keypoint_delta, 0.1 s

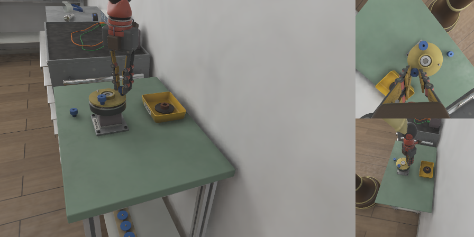R -145 368 750, 0 100 1, -96 0 29, 22. Camera 507, 5 54 84, 100 -9 0

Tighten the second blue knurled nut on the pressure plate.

R500500500515500495484500504
